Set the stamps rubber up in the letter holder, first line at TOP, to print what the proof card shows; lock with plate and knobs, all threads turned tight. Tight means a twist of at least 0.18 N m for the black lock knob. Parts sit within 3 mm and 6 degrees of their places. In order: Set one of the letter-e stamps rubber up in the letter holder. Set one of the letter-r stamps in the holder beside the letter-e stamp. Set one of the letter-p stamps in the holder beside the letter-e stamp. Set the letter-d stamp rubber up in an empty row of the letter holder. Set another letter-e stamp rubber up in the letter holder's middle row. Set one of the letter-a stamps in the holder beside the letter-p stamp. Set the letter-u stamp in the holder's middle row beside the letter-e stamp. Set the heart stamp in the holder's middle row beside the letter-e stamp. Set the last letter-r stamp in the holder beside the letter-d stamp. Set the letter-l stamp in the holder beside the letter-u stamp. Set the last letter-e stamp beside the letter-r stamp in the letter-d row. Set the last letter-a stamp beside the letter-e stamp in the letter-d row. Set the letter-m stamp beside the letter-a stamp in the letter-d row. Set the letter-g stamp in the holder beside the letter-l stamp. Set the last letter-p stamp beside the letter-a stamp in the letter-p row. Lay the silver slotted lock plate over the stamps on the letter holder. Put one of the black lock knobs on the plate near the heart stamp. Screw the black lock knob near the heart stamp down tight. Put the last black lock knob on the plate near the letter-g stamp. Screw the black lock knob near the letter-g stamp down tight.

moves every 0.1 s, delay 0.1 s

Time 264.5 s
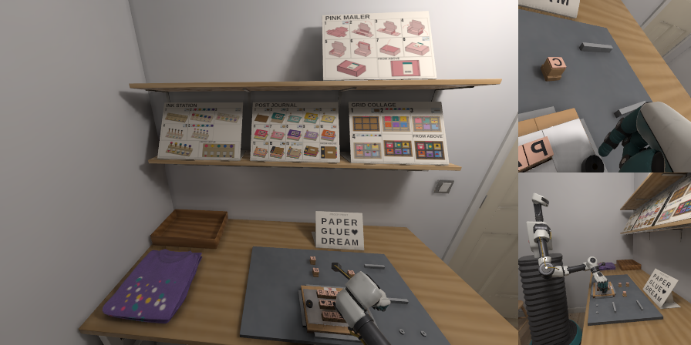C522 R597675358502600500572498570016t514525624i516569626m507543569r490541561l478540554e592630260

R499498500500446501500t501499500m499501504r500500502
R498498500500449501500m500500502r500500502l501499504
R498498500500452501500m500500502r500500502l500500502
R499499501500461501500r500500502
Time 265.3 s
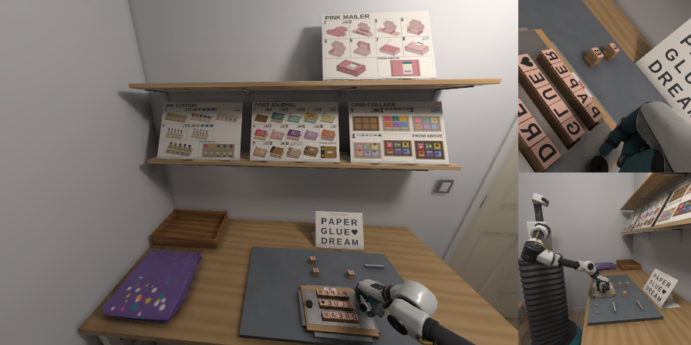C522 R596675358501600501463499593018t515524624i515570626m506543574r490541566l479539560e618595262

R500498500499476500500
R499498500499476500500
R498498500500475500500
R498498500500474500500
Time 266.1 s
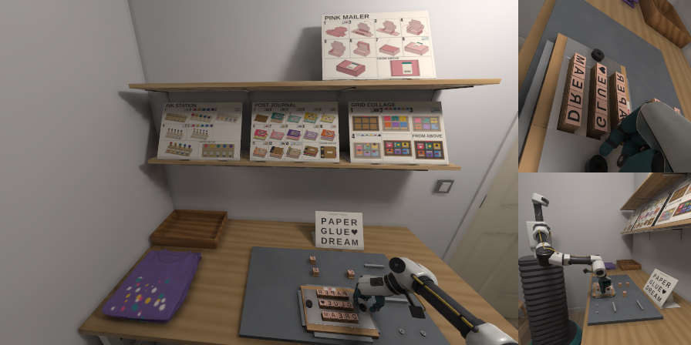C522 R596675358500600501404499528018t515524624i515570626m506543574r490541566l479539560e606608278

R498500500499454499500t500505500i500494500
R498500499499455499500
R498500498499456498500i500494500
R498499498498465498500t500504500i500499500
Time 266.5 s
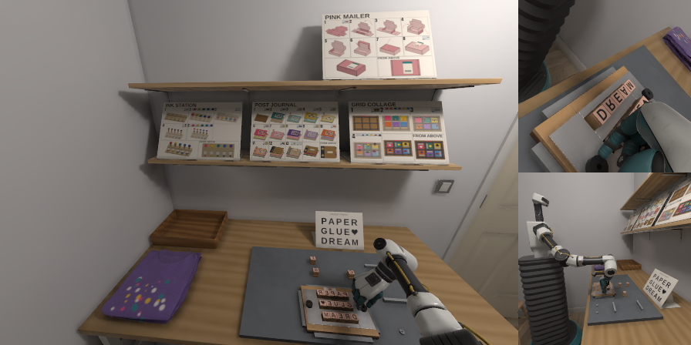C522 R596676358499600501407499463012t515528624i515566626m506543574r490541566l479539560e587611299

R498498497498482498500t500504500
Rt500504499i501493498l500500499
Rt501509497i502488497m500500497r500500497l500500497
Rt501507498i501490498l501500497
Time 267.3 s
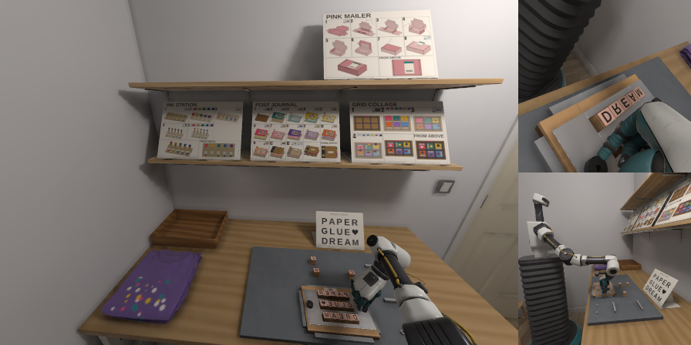C522 R596676358501600500402501480009t513530624i515564625m506543569r490541561l479540555e592612293

R501498496501548501500t505513497i502486496m500500497r500500497l500500498
R500498497501547501500m500500497l500500498
R500498497501546500500m500500497r500501497l500500498
R499498497501543500500t505511497m500500497l500501498
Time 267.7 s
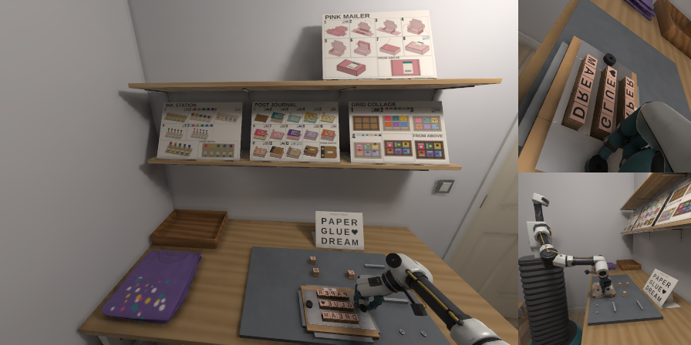C522 R596676358501600500412501547008t513531624i515565626m506543565r490541558l479540553e610605273

R499498497501536501500
R499498497501529501500i502484495m500501498r499501499
R498498498500526500500
R498498498500525500500
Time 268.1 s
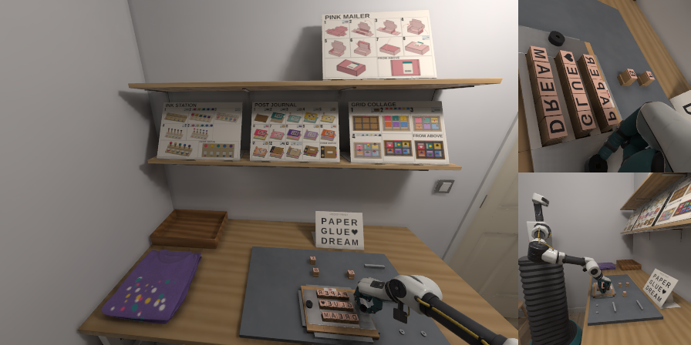C522 R596676358501600500442500581008t514531624i515565626m506544563r490542556l479541551e617596265

R498498498501525500500
R497498497501525500500
R497498498501525500500
R497498498501526500500
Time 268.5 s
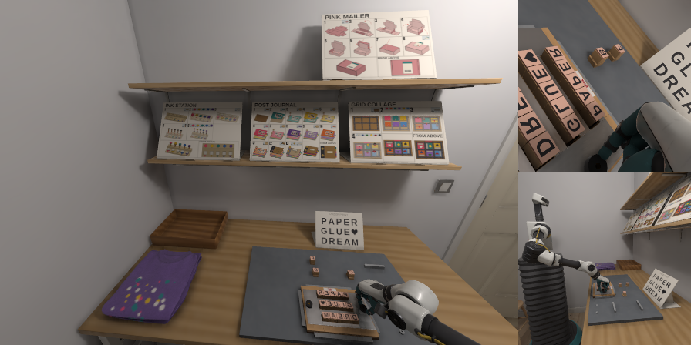C522 R596676358501600500475500597008t514531624i515565626m506544563r490542556l478541551e616599260

R497498498501529500500
R497498498501536500500
R497498499501543500500
R497498499501549500500
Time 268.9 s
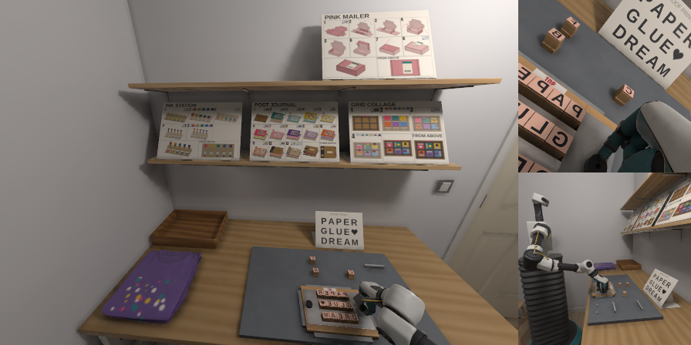C522 R596676358501600501526499597008t515531624i515564625m506544563r490542556l478541551e608614256

R497498500501553500500
R497498500501555500500
R497498501501556499500
R497498501500556499500
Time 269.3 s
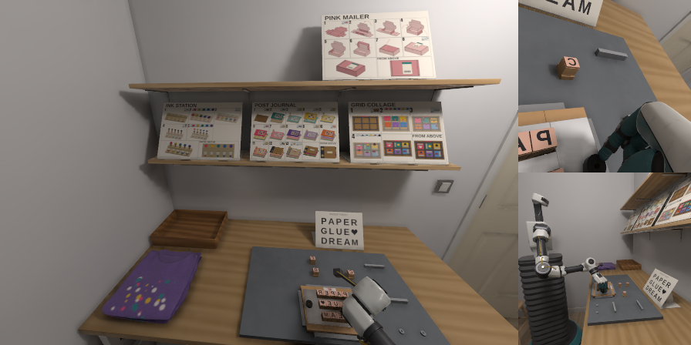C522 R596676358501600501587499549008t516530624i515563625m506544562r490542556l478541551e584634264

R498498501500555500500
R498498501500555500500
R498498501500553499500t502510497i502489497r500501499l500501500
R499496501500534498500t501504499i501496499
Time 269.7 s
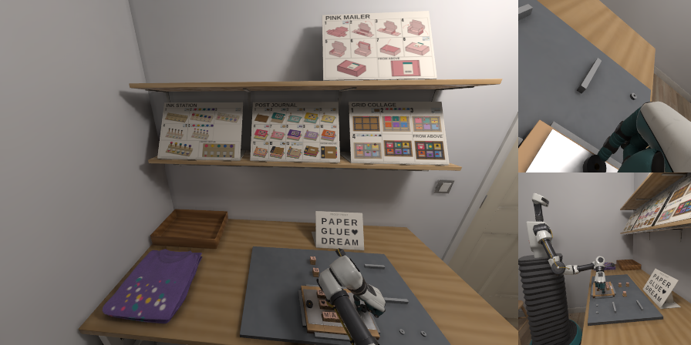C522 R596677357501600500596499471009t515530624i515563625m506544562r490542556l478541551e568635284

R499495501500511499500t501499500i500501500r500499500l500499500
R500495500500482500500t501497500i500503500r500499500l500499500
R500495499500459500500t501496500i500504500
R500496498500448499500t500496500i500503500
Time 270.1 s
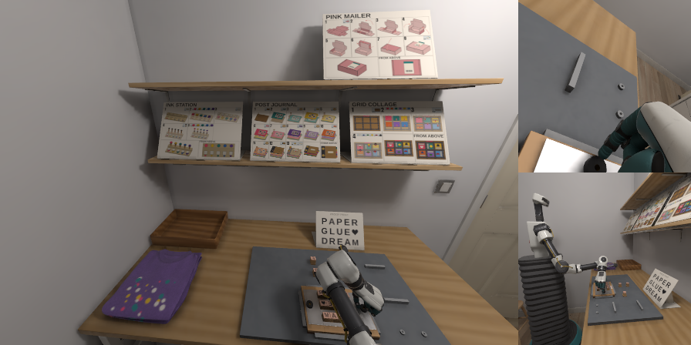C522 R596675357501600500599499489013t515527624i515567625m506544562r490542556l478541551e570636279

R500497499500445500500m500499502r500500502l501500502
R500498499500445500500i500502500m500499506r500501504l501500503
R499499499500445500500t500499500m500498507r500499505l501499503
R499499500500445501500m500499507l500499505
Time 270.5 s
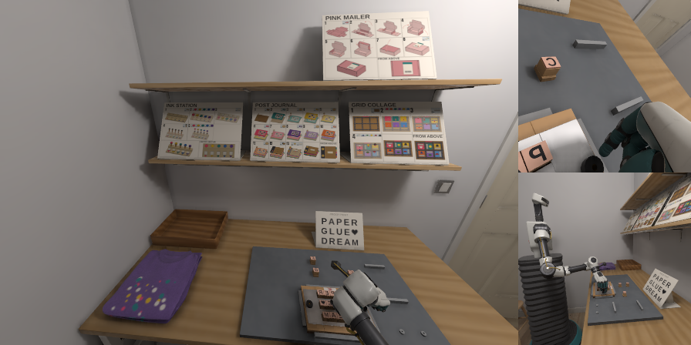C522 R597675358502600500576498565017t515525624i515570626m506543568r490542560l478540554e590631261

R499498500500446501500m500500503r500498504
R498498500500448501500m500500502l500499504
R498498500500451501500m500500502r500499503
R499498501500458501500r500500502
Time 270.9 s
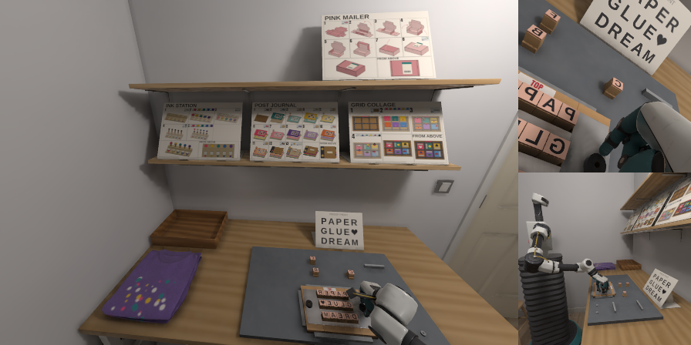C522 R596675358502600500507499600017t515524624i515570626m506542571r490540564l478539559e612607257

R500498501500468501500m500501502
R500498501500474501500r500501501
R500498501500476501500m500501501
R500498501500477501500m500501501
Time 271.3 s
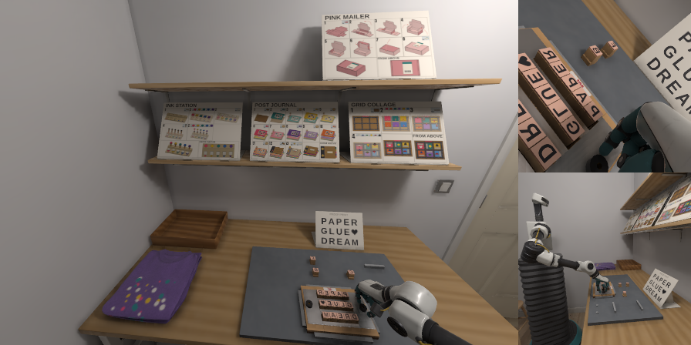C522 R596675358501600501465499594017t515524624i515570626m507543573r490540565l478539559e618596262

R500498500499477500500
R499498500499476500500
R498498500500475500500
R498498499500475500500
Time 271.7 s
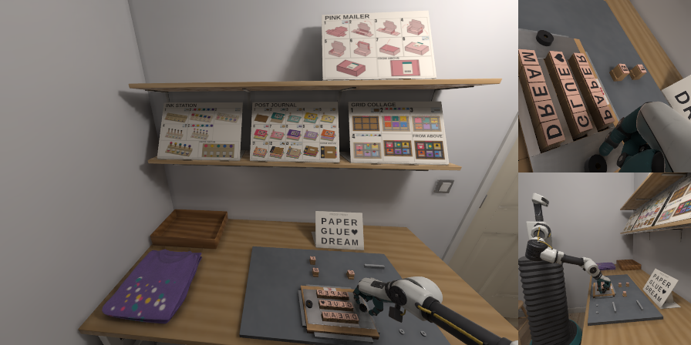C522 R596675358501600501435500576018t515524624i515570626m507544574r490540566l478539559e617596267

R499498499500470500500
R499498500499462500500
R498499500499458500500
R498499500499455500500
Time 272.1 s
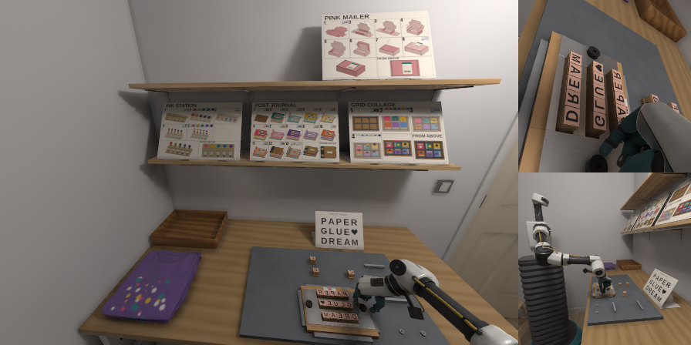C522 R596675358500600501405500532018t515524624i515570626m507544574r490540566l478539559e607607277

R498500500499454499500t500501500i500497500
R498501500499455499500t500504500i500495500
R498500499499456499500i500495500
R497499498499461499500t500504500i500494500
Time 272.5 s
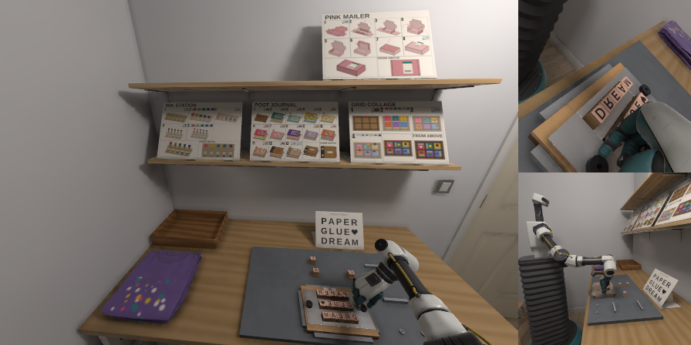C522 R596676358499600501406499467013t515527624i515567626m507544574r490540566l478539559e588611299

R498498497499477498500t500503500i500499499
Rt500503500
Ri500495499
Rt501505499i501490499m500500497r500500498l501501498
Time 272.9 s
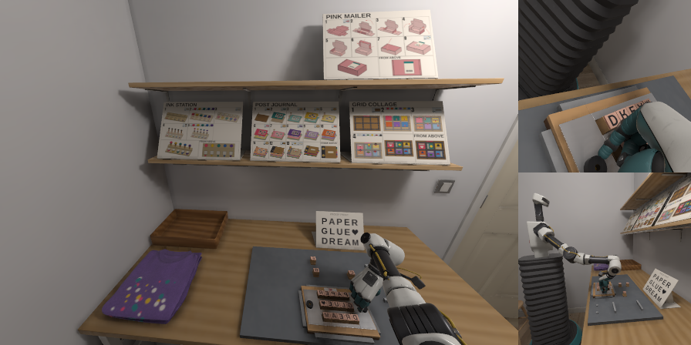C522 R596676358499600500414500448011t514529624i515566625m507544574r490540566l478539559e582610305

Rt501504499r500500497
Rt502506498i502490497m500500497l501501497
R500499498500513499500t502508498i502489497m500500497r500500497
R501499498500531499500t502510497i501488496m500500497r500500497l500500498
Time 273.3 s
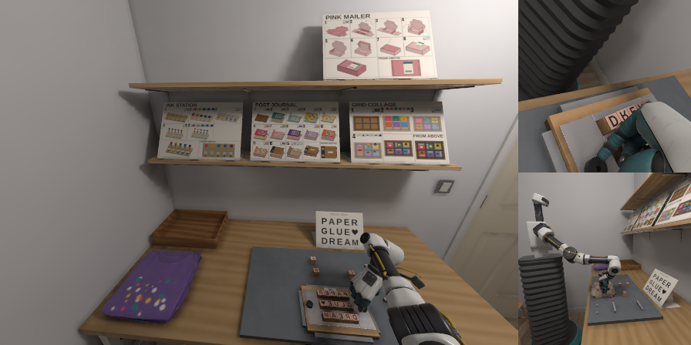C522 R596676358500600500411500455010t514529624i516563625m507544570r490540562l479540556e584611303

R502498497501542500500t502511497i501488496m500500497l500500498
R502498497501546500500t503512497i502486496m500500497r500500497l500500498
R501498497501548500500i502485495m500500497l500501498
R500498497501548501500m500500497r500501497l500501498
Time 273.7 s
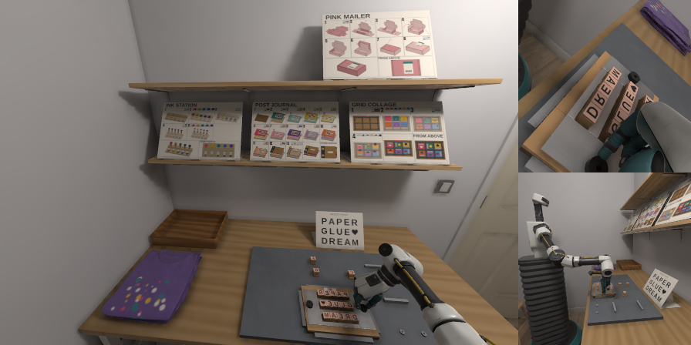C522 R596676358501600500402501518009t514530624i515564626m507544567r490540559l479540554e602611282

R500498497501546501500m500500497l500501498
R499498497501542501500t504511497l500501498
R499498497501534500500m500501498r500501499
R499498497501528500500
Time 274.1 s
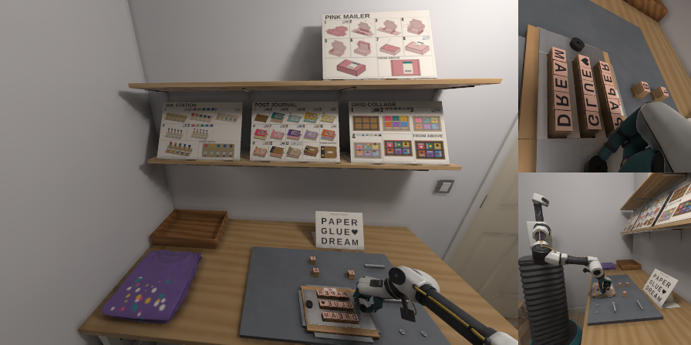C522 R596676358501600500429500571009t514530624i515564625m507544564r490541557l478542551e615599267

R498499498501526500500
R498499498500526501500r499501499
R498498497500526501500
R497498497501526500500
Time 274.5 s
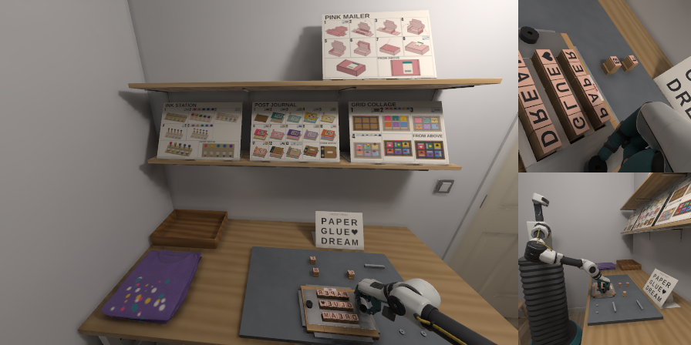C522 R596676358500600500460500592009t514530624i515564625m507545563r490542556l478542551e617597262

R497498498501526500500
R497498498501526500500
R497498498501532500500
R497498498501539500500
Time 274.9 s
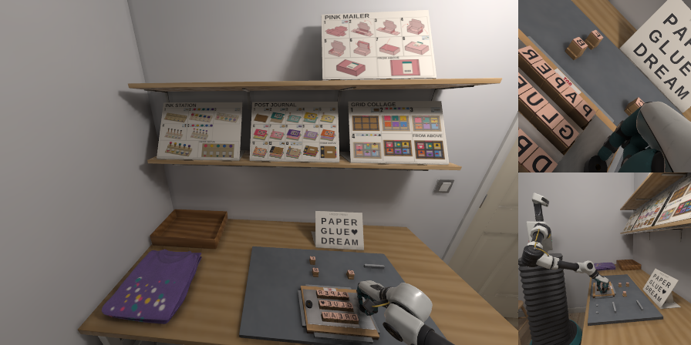C522 R596676358501600501501499600009t514530624i515564625m507545563r490542556l478542551e613606257

R497498498501545500500
R497498499501550500500
R497498500500554500500
R497498500500555500500
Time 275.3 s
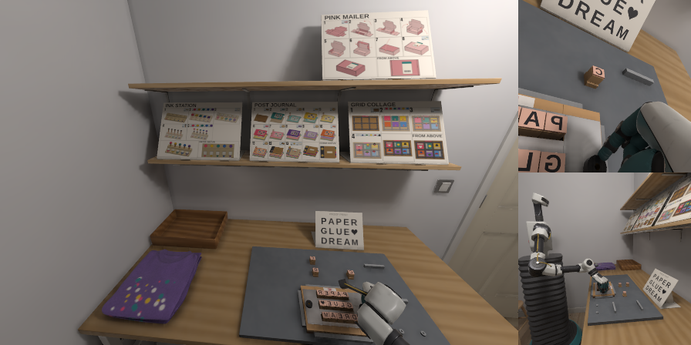C522 R596676358501600501567499574009t515530624i515563625m507545563r490542556l478542551e594628259

R497498500500556499500
R497498501500556499500
R497498501500555499500
R497498501501556499500
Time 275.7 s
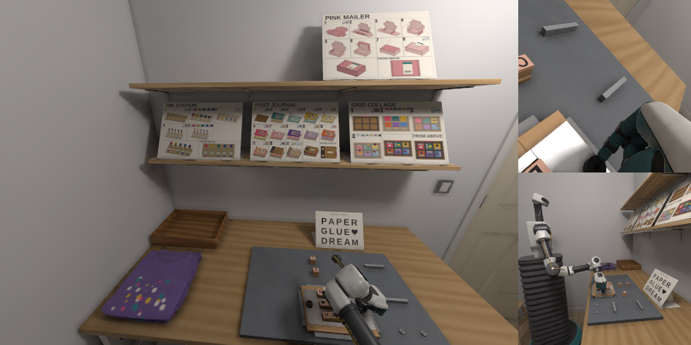C522 R596676357501600500600499502009t514530624i515563625m507545563r490542556l478542551e572637276

R498498501501547499500t502507498i501492498
R498496501500525500500t501501500i500499500
R499496500499499500500t500498500i500502500
R500496500500472500500t500496500i500503500
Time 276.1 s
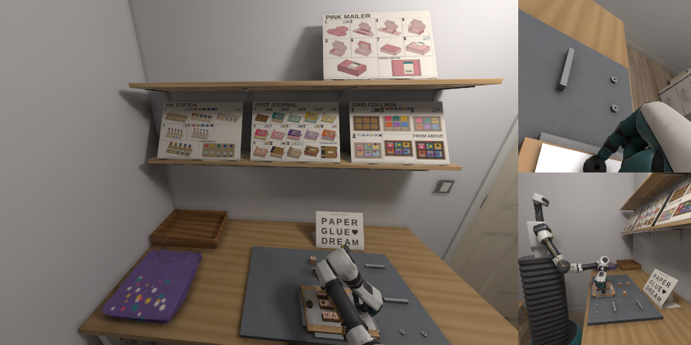C522 R596676357501600499593499464011t514529624i515565626m507545563r490542556l478542551e566634286

R500496499500453500500t500496500i500503500
R499496498500446500500i500502500
R499498498500445500500t501498500i500502500m500499504r500498502l500499501
R500498499500445500500m500498507r500498506l500499503
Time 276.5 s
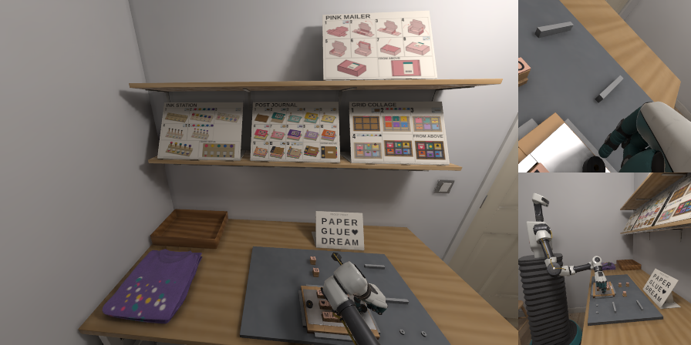C522 R596675358502600500593499537016t514525624i515568626m507545564r490542556l478542551e580636268

R500499500500444500500i500501500m500498508r500500505l500499503
R499499500500445500500i500501500m499500506r500500503l501498506
R498498500500446501500t500499501m499501504r500500502l501499503
R498498500500449502500m500500502r500500502l500500503
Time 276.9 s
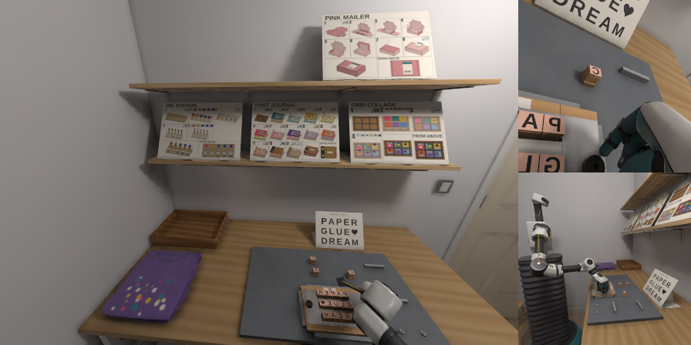C522 R596676358502600500536499593017t515524624i515570626m506543572r490541562l478539557e605618256

R498498500500453501500m500500502r500500502l500500502
R499498500500462501500r500500502
R500498501500470501500r500500502
R500498501500475501500r500500502l501500501
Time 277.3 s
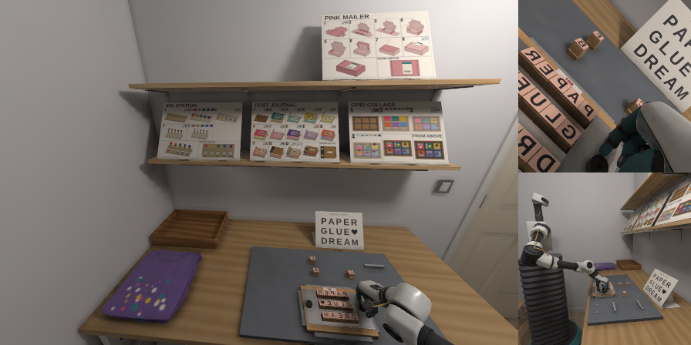C522 R596676358501600501478500598018t515524625i515570626m506543574r490541564l478539559e616599260

R500498501500476501500
R500498500500476500500r500499501
R500498500500475500500
R499498500499475500500
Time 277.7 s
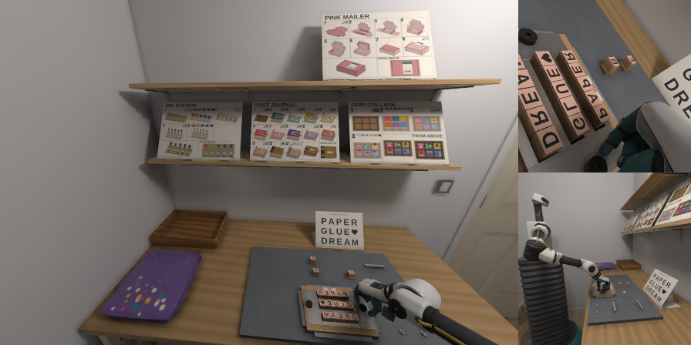C522 R597676358501600501445500584018t515524625i515570626m506543574r490540566l479539559e617595265

R498497500499475500500
R498498499500473500500
R499498500500465500500
R498499500499459500500
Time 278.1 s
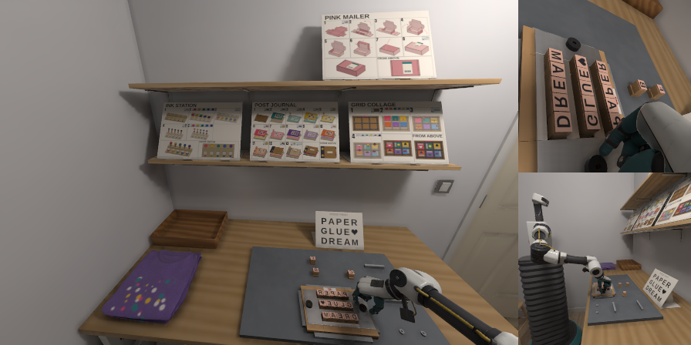C522 R597676358500600501415500553018t515524625i515570626m506543574r490540566l479539559e612603272

R498499500499455500500
R498500500499454499500
R498500500499455499500t500506500i500494500
R498500499499455499500
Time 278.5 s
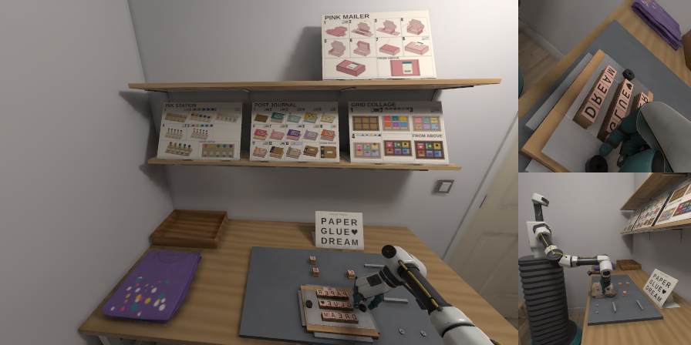C522 R596676358499600501401500489017t515525625i515569626m506543574r490540566l479539559e595612291

R498500498499457499500t500506500i500494500
R498499497498471498500t500506500i500499500
R498498497498487498500t500501499i500497499
R500498496t501506498i501493498
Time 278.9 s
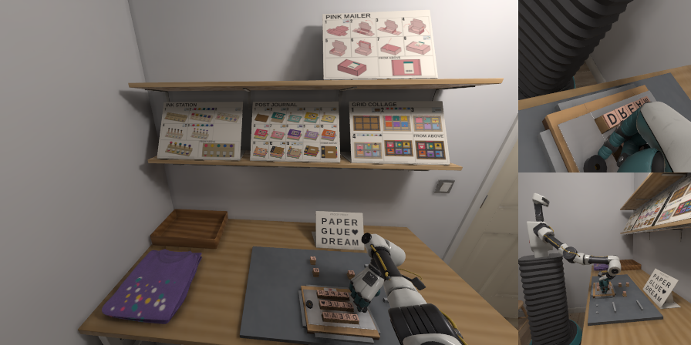C522 R596676358499600500414499448010t515529625i515566626m506543574r490540566l479539559e581609306

Rt501511496i502487496m500500497r500500497l500500498
R500497497500502499500t502516495i503484495
R500498497501515499500m500500497r500500497l501500497
R501498497501533499500m500500497r500500497
